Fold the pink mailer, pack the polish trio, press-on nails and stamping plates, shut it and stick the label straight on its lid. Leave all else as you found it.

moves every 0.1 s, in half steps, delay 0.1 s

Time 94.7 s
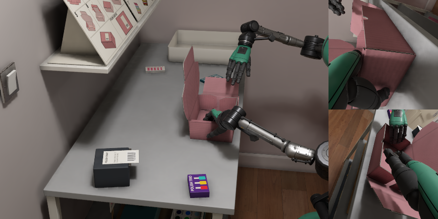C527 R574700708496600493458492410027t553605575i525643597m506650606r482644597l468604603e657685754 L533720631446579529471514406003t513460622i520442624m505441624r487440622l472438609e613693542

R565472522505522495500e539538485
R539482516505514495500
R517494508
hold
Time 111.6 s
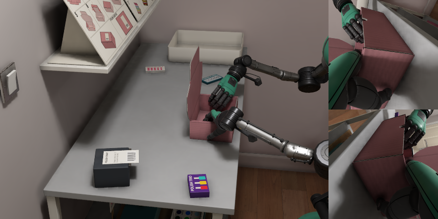C527 R545724688442581493490484402007t513538622i522560624m504562624r487563621l471565609e649713733 L533721631448580531468515407006t515463623i521443625m504442625r487442622l472440609e612693544

Ri500499500 L496504501t500501500i500498500m500498500r500498500l500498500
L496500501t500501500l500498500
L496500501
L496506501
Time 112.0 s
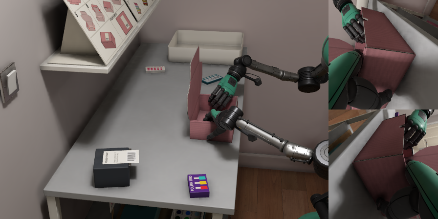C527 R545724688442581493490484402007t513539622i522560624m504562624r487563621l471565609e649713733 L533720631448580531468515407010t515465623i521440625m504440625r487440622l473438609e612693544

L496514501
Rt502507497 L498522501
L498528501
L496532499
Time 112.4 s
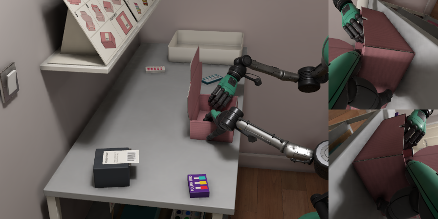C527 R545724688442581493490484402007t513539622i522560624m504562624r487563621l471565609e649713733 L533721631448580531468515407010t515465623i521440625m504440625r487440622l473438609e612694544

Rt501507497 L496534499
hold
Lt500499500
L494532499
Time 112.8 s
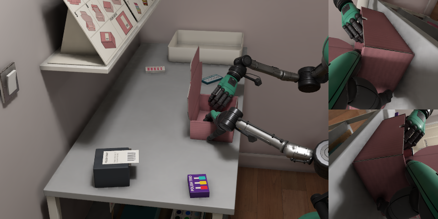C527 R545724688442581493490484402007t513539621i522560624m504562624r487563621l471565609e649713733 L533722631450581531468516407011t515466623i521440625m504440625r487440622l473438609e612694545

Lt501499499
hold
Ri500498500 Lt501501499i500498500m500497500r500497500l500497500
Lt500506500i500494500m500494500r500493500l500493500
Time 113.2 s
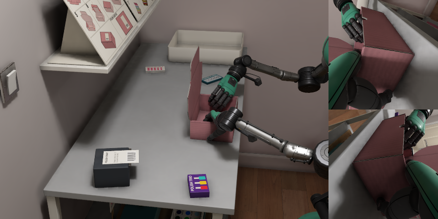C527 R545724688442581493490484402007t513539621i522560624m504562624r487563621l471565609e649713733 L533722631450581531468516406011t516465623i521440625m504440625r487440622l473438609e612694545

Lt500508501l500494500
Lt499506501
Lt499503501
Ri500499499 L495532497
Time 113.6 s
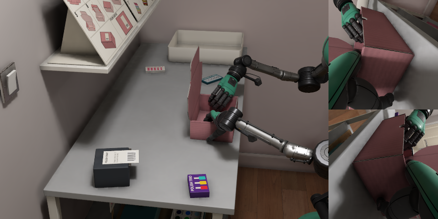C527 R545724688442581493490484402007t513539621i522560625m504562624r487563621l471565609e649713733 L533722631450581531468516407024t515473624i521434625m504434625r487433622l473431609e612694545

L493532494t500500501
hold
Ri499498499
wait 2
R494526500t502500499i500503500m500503500r500503500l501505500 L493526496m500499500
R494518500t503497501i499505501m500504501 L493518496
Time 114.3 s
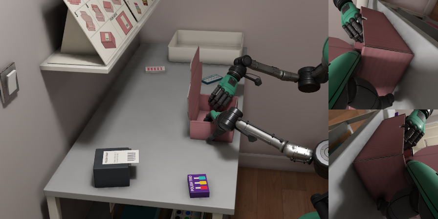C527 R545724688442581493490484402007t513539621i521560624m504562624r487563621l471565609e649713733 L533722631450581530468515406024t515473625i521434625m504434625r487433622l473431609e612694545

R494506500t503494502i499506501r500503501e506508493 L494504499
R494496500t502493503l501501500 L496492499e500492490
R494490500t500492502m500501500 L496484501
R498486500501500504500 L500482502
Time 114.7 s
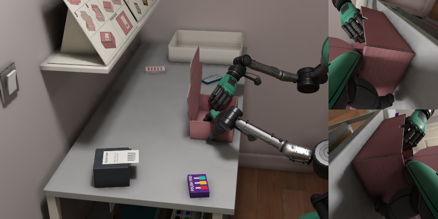C527 R545723688442581493491485402017t516534623i521566625m504565625r487566622l472569609e648714733 L532721631449581530468514406024t515473625i521434625m504433625r487433622l473431609e612693544

Rt499496501 L503490503
R502498500 L502498500
hold
L500502500
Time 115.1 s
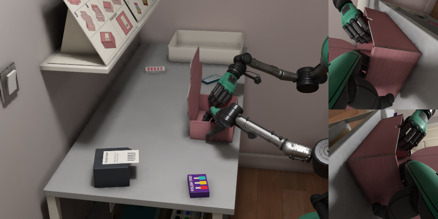C527 R544721688440580493491485402024t516527624i521566625m504566625r487567622l473569609e648713733 L532718631448580530467514407024t515473625i521434625m504433625r487433622l473431609e611692543

hold
hold
R502502499
R505502497 L500504500
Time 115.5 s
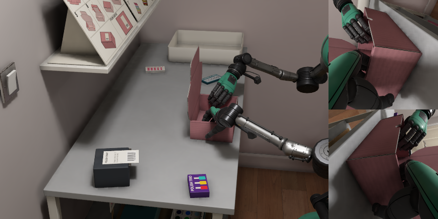C527 R544721688440580493491485402024t515527625i521566625m504566625r487567622l473569609e648713733 L532718631448580531467515407024t515473625i521434625m504433625r487433622l473431609e611692543

hold
hold
L499502498495500503500t500501500i500498500m500499500r501499500l500499500
L495502497488500507500t500507500i500493500m500494500r501493500l500493500
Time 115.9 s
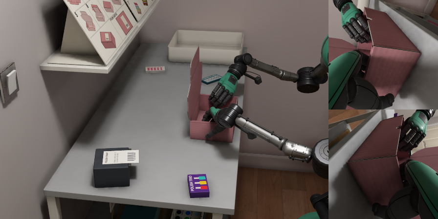C527 R545721688440580493491485402024t515527625i521566625m504566625r487567622l473569609e648713733 L532718631448580530467514407024t515473625i521434625m504433625r487433622l473431609e611692543

L491500496481500510500m500494500r500493500
L490502498479500511500m500495500
L492506498481500510500
L496514499488500507500
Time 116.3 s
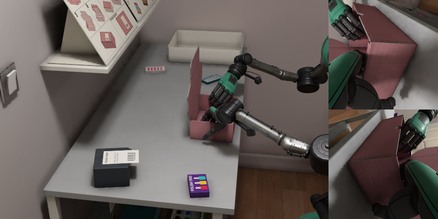C527 R545721688440580493491485402024t515527625i521566625m504566625r487567622l473569609e648713733 L530719630442579519467499406037t515479625i521428625m504427625r487426622l473425609e610689544

L499520498
L500524498498500501500
L500526498
L499530498
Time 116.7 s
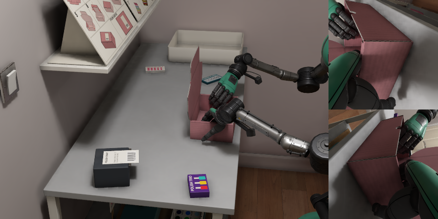C527 R545721688440580493491485402024t515527625i521566625m504566625r487567622l473569609e648713733 L530720630440579517467495406038t515480625i521427625m504427625r487426622l473424609e609688545

hold
hold
L497528495
hold
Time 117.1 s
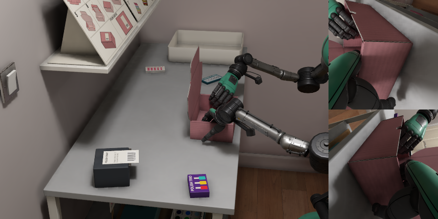C527 R545721688440580493491485402024t515527625i521566625m504566625r487567622l473569609e649713733 L530721630442580517467496406038t515480625i521427625m504427625r487426622l473424609e609689545

hold
R496490499504498493500t500497500i500503500m500503500r500503500l500502500 L497510495500500498500t500502500i500497500m500498500r500498500l500497500
R496476499506498485500t500492500i500508500m500509500r500509500l500508500 L495492497500500490500t500508500i500491500m500492500r500492500l500492500
R496460499510498476500t500487500i500513500m500514500r500514500l500512500 L492462498503500480500t500513500i500486500m500487500r500487500l500487500
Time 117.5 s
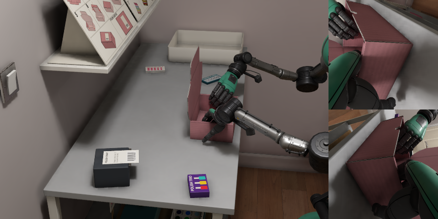C527 R545720688443582494492487401027t515526625i521568625m504568625r487568622l473570609e647713734 L530721630445582516467497406040t515481625i521426625m504426625r487425622l473423609e608688546

R498446500512498468500t500483500i500516500m500517500r500516500l500517500 L494432499503500472500t500517500i499484500m500483500r500484500l500486498
R501436502509498465500t500482500i500518500m500517500r500517500l500516499 L500420502498500468500t500518500i499483500m500482500r500483500l500487496
R505434505505500464500t500482500i500518500m500517500r500517500l500515496 L503424505492500467500l500491496
R512438509503500464500t500486499i500514500m500513500r500514499l500510496 L508430500485500468500l499493497e471434544
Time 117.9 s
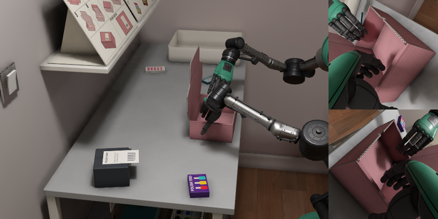C527 R545708688463593499491496400066t515506625i521588625m504588625r487588622l472591609e633703735 L530708630464592516467503406080t515500625i521405626m504405625r487405622l473408608e603681552

R518446511501500463500 L514438493483500467500l499494498e477436542
R525454514501502463500e465458500 L521448482483498467500
R529464517500502467500t500499500e479456509 L527458474485498468500
R523476514500502475500e490466514 L527470474488498472500
